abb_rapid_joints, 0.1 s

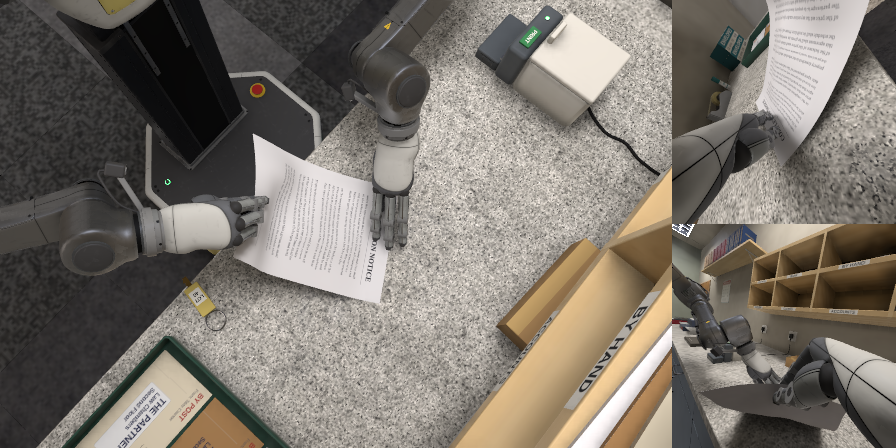R joints -7 66 -44 138 2 -11 63, 385 -149 154, 11 64 -76, 79 41 46, 0, tips 18 46 135, 19 59 137, 7 48 68, -11 47 60. L joints 52 43 -94 116 17 -54 42, 505 60 1, 16 23 -96, -49 86 12, 39, tips 30 -105 100, 29 -155 105, 5 -166 110, -19 -157 105. Torso joints 850. Camera 623 -233 953, -15 17 -97, 75 66 -1
T_ROB_R: MoveAbsJ [-6.9,65.8,-43.9,138.2,2.5,-11.3,63.4], vmax, fine, tool0;
T_ROB_R: g_MoveTo 0.0;
T_ROB_R: Set_thumb [17.6,45.6,135.5];
T_ROB_R: Set_index [18.6,59.0,136.6];
T_ROB_R: Set_middle [6.6,48.2,68.2];
T_ROB_R: Set_ring [-10.7,47.1,60.1];
T_ROB_L: MoveAbsJ [51.9,42.9,-93.9,116.1,16.7,-54.4,42.2], vmax, fine, tool0;
T_ROB_L: g_MoveTo 39.2;
T_ROB_L: Set_thumb [30.5,-104.7,100.5];
T_ROB_L: Set_index [28.8,-154.6,104.6];
T_ROB_L: Set_middle [4.6,-165.6,110.2];
T_ROB_L: Set_ring [-18.9,-156.6,105.4];
Set_torso [849.7];

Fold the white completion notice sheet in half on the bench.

T_ROB_R: MoveAbsJ [7.6,71.3,-51.6,142.4,12.0,-22.6,68.9], vmax, fine, tool0;
T_ROB_R: g_MoveTo 0.1;
T_ROB_R: Set_thumb [19.0,60.4,129.8];
T_ROB_R: Set_index [19.9,40.8,129.6];
T_ROB_R: Set_middle [6.6,48.2,68.1];
T_ROB_L: MoveAbsJ [52.3,42.6,-94.2,116.0,17.6,-54.9,42.0], vmax, fine, tool0;
T_ROB_L: g_MoveTo 37.7;
T_ROB_L: Set_thumb [30.8,-104.5,100.6];
T_ROB_L: Set_index [29.2,-154.8,104.0];
T_ROB_L: Set_middle [5.4,-162.6,112.6];
T_ROB_L: Set_ring [-19.0,-156.7,105.3];
